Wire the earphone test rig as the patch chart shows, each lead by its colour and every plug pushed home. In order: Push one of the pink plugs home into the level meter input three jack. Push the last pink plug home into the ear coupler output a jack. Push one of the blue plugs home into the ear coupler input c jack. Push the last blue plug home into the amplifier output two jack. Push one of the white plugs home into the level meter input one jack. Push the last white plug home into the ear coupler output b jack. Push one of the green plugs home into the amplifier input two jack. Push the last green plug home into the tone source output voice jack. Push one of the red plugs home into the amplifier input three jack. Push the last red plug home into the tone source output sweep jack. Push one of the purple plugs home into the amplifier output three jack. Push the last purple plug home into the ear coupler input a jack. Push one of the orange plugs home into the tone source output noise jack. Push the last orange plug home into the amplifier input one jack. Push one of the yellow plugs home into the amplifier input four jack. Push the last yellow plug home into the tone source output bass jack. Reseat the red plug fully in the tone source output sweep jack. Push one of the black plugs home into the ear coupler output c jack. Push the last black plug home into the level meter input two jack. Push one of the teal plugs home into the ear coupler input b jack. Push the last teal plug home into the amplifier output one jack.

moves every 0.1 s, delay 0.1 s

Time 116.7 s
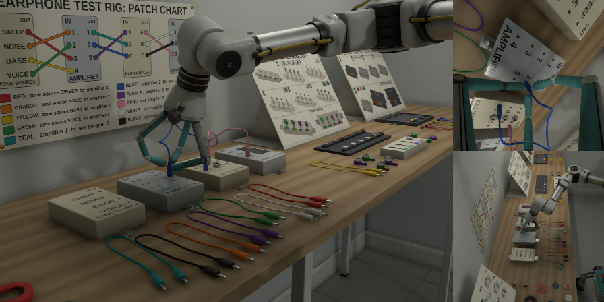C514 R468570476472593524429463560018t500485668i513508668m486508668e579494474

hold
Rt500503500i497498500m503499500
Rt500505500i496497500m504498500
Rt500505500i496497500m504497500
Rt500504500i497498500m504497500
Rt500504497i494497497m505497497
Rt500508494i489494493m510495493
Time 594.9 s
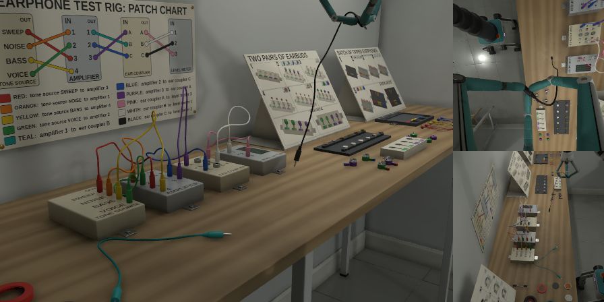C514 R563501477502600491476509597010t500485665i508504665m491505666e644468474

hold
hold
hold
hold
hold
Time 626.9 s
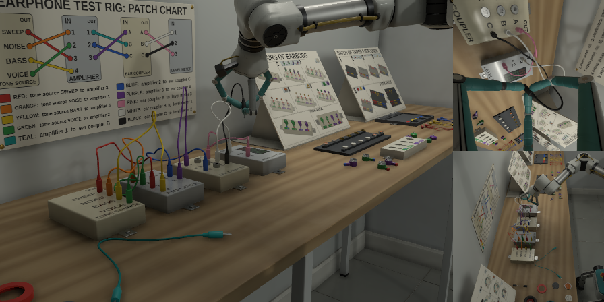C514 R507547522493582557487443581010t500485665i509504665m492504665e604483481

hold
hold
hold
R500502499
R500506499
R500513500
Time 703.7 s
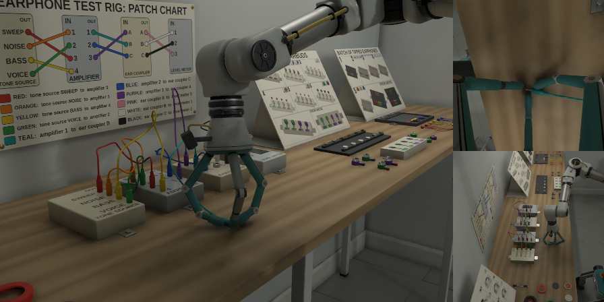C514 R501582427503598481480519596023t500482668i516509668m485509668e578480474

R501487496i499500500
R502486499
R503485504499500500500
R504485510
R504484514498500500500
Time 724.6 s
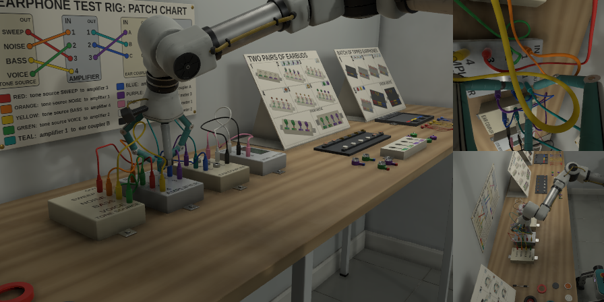C514 R463570481489592536471462588019t500484667i514508667m486509667e560478463

Rt500504500i496498500m504498500
Rt500504500i496498500m504497500
Rt500504500i496498500m504497500
Rt500501500i500499500m500499500
Rt500505498i494496497m506497497
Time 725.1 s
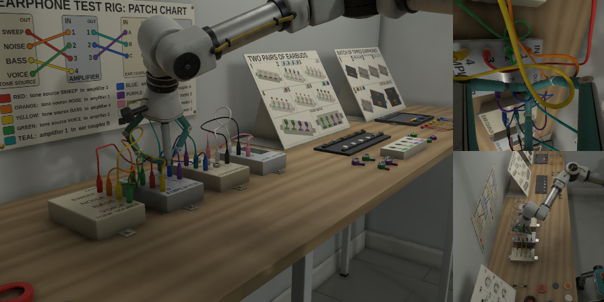C514 R463570481489592536471462588009t500490667i509505668m490506667e560478463

Rt500509494i488493493m512493493
Rt500513492i484491490m516491490
Rt500510494i486492492m513492492
hold
Rt500507496i489494494m510494495
Ri490495494m509495495
Rt500506497i490495495
hold
Ri491495495m509495496
R500500498
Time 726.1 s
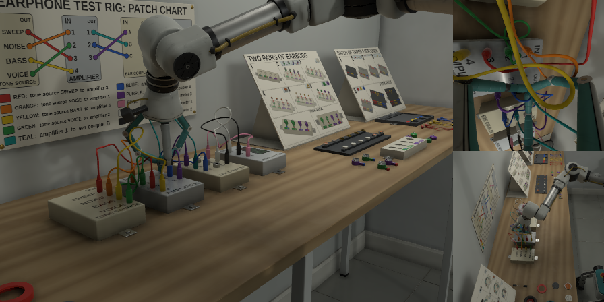C514 R463570481489592536471462588005t500492666i508504667m492505666e560478463

R500501498m508495496e499501499
R501503498e498501499
R501506498i490495494m509495495
R501509498t500507496i489494494m510494494
R501511498t500508495i488493493m511493494
R501513498t500508495m512493494
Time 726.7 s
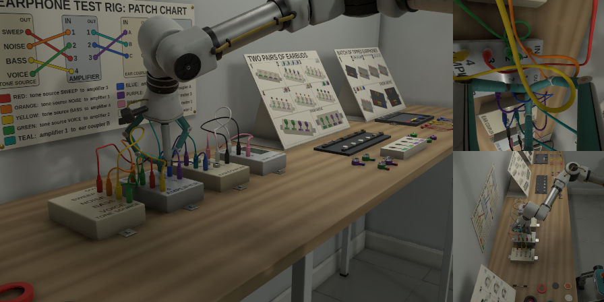C514 R463570481488592536471462588005t500492665i508505667m491506665e560478463

R501514498t500509495i486492492m513492493
R501514498t500509495i485491491m514491493
Rt500509495i484491491m515490492
Rt500510495
Ri483490490
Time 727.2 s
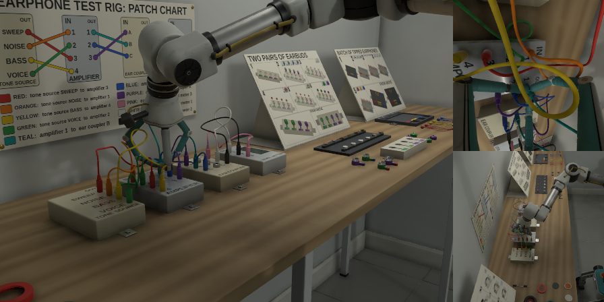C514 R463572481488592536471462588005t500494664i509505666m492507665e560479463

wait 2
R501507498t500506500i487492496m512491497
R501505498t500487519i504501516m495501517
R501503498t500462532i529516530m470515531
R501502500t500456529i538522528m462521528
R501498500t500453521i533519515m469518515
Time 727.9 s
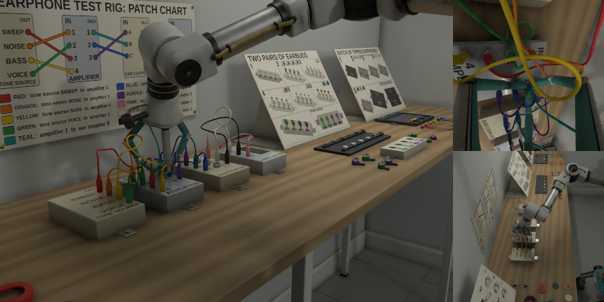C514 R463571481488592537471461588037t500486683i526515692m473515691e560478463

R502504498t500454512m486509504
R502503497499500498500t500453508i504502500m494504501
R502500496497500498500t500449506
R502499497492500496500t500448503m497502500
R502499499486500494500m498501500e495504497
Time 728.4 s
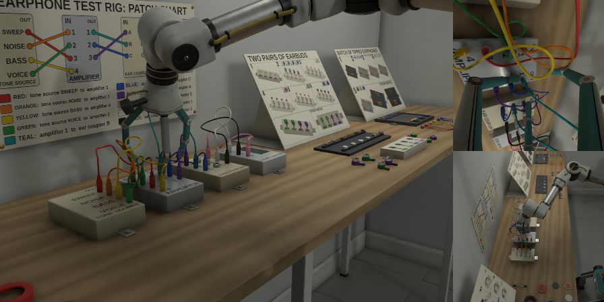C514 R463566482488593536472462588083t500469696i549528699m451529700e560477463

R501500500481500493500t500464500
R500499501478500492500m499500500
R500497501479500493500m501500500
R499493501481500494500t500501500
R500492500t500516501
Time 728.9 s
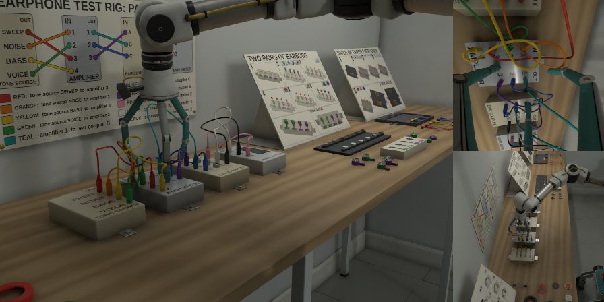C514 R463565481498600510469490595114t500423698i549528699m450529700e555480460

R501495499493499498500t500519502m501500500
Rt500514501
R501498499499500500500
hold
hold
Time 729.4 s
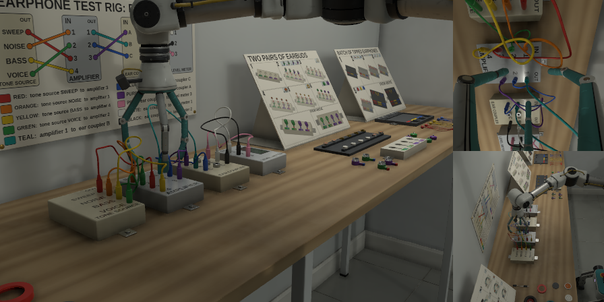C514 R463563481500600501469499595099t500443699i549528699m452528700e553481458

R500498498
R500497498
R500495498
R500493498
R501491498
R501491498
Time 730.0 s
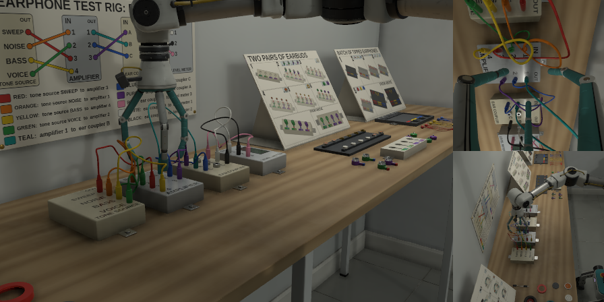C514 R463562481500600501469500595099t500444699i549528699m452528700e553481458

R501491498
R501492499
R501492499
R501491498
R501491498
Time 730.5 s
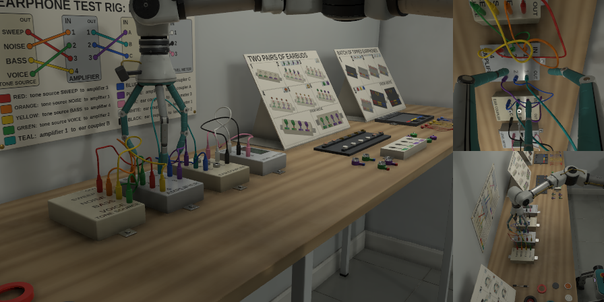C514 R463559481500600501469500595099t500444699i549528699m452528700e553480458

R500491498
R500491498
R500491498
R501491498
R501491498
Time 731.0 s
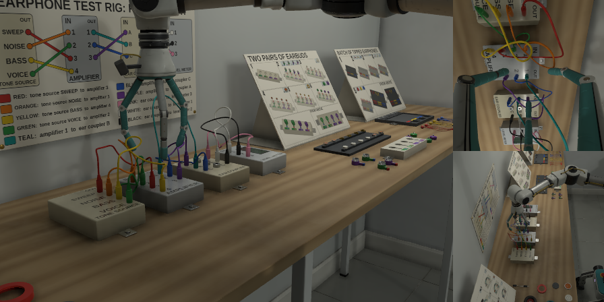C514 R463556480500600501469500595099t500444699i549528699m452528700e553478458

R501491498e497497497
R500491498e497497496
R500491498e497497496
R501491498e498498497
R501491499e498499497
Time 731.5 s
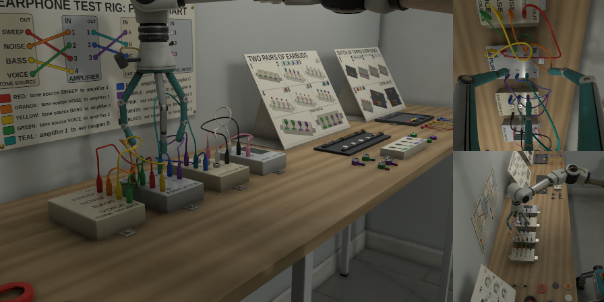C514 R463553480500600500469500595099t500444699i549528699m452528700e553476458

R501491499e498499497
R500491499e497499496
R500491498
R500491498
R501491498
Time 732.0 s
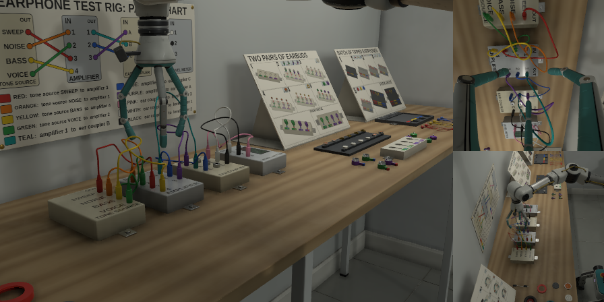C514 R463550480500600501469500595099t500444699i549528699m452528700e553475457

R501492498
R501494499
R501496499
hold
hold
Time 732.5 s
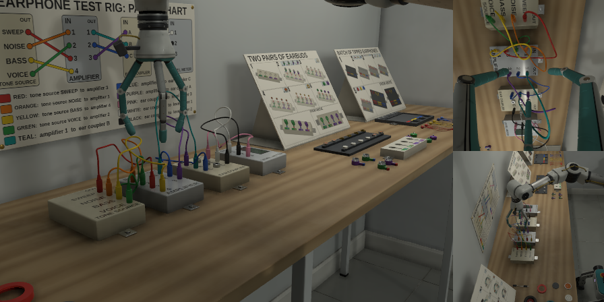C514 R463548480500600500469500595099t500444699i549528699m452527700e553474457

R501495498t500498500i502501500m496502499
R501492498t500496500i504502500m494504499
R501486498m493505499
R501481499
R500474499m495504500
R501468499
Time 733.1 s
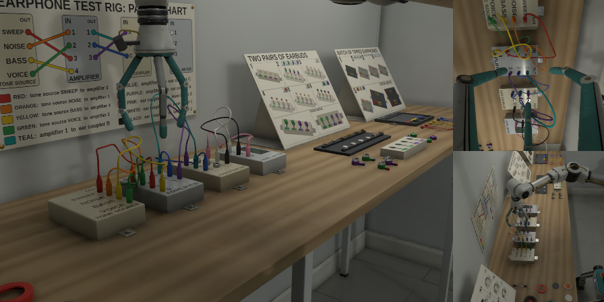C514 R463545480500600500469500595107t500440699i552530699m448529699e553472456

R501463498
R501460498m499502500
R503460495500499500500m500501500e495483489
R507462492500498500500m501501500
R514468487500497500500m502499500
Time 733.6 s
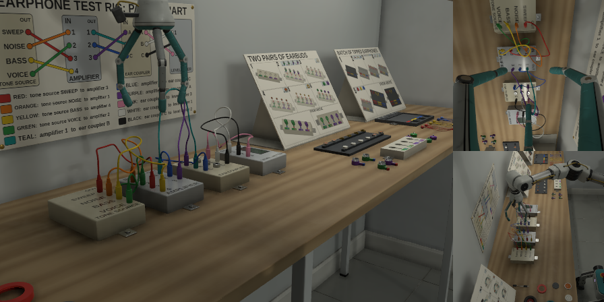C514 R463532480500600500469500595110t500440699i552530699m445532699e552467454

R522473483500496500500m502498500
R530480476500495500500m502498500
R538485469500494500500
R545490464500493500500e548485526
R549494461500492499500e550486523
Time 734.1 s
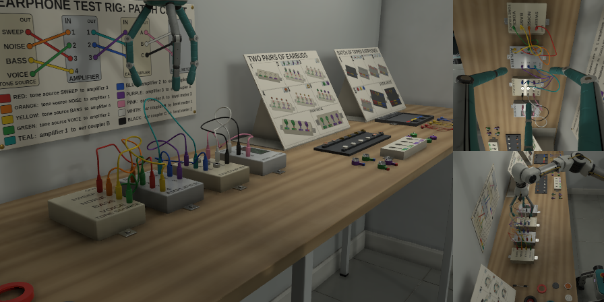C514 R473521472500600501463499593108t500440699i552530699m447531699e567458461

R551495459499492499500e548488520
R551496458499491499500e546490517
R551497458499491499500
R551496458499491500500
R550497459499492500500
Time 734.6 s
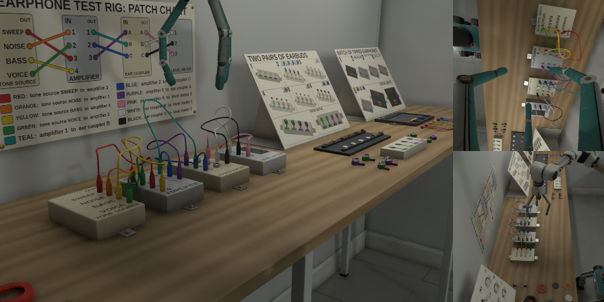C514 R491520459500600501454499589108t500440699i552530699m447531699e583454467

R547497462499492500500
R541497467499493499500e530496506
R535497472499494499500
R526497478
R518498484500497499500
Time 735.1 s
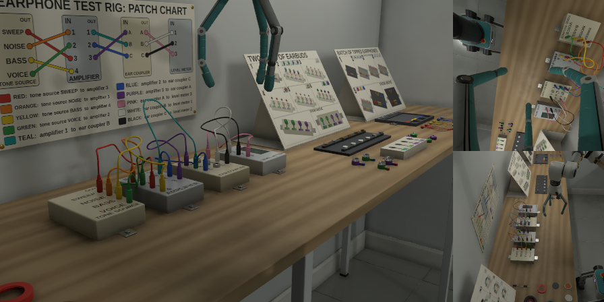C514 R508519445499600501445499583108t500440699i552530699m447531699e597452471

R510499490
R505499494
hold
hold
hold
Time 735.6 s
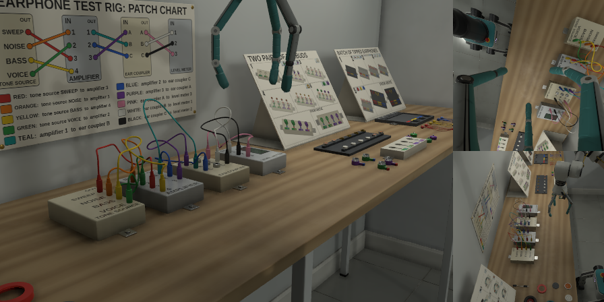C514 R513519441500600501442499582108t500440699i552530699m447531699e600451471

hold
hold
hold
hold
hold
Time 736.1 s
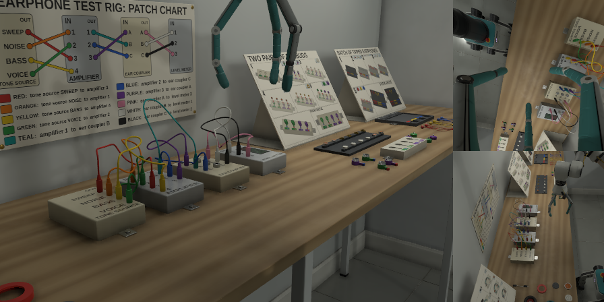C514 R513519441500600501442499582108t500440699i552530699m447531699e600451471

hold
hold
hold
hold
hold
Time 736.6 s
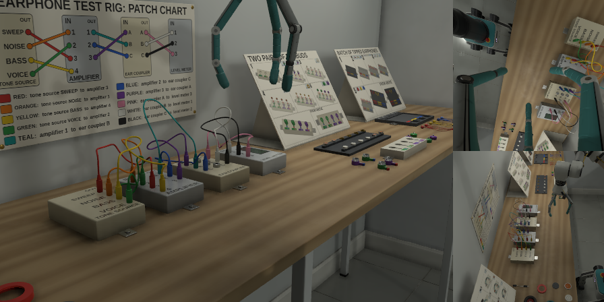C514 R513519441500600501442500582108t500440699i552530699m447531699e600451471

done
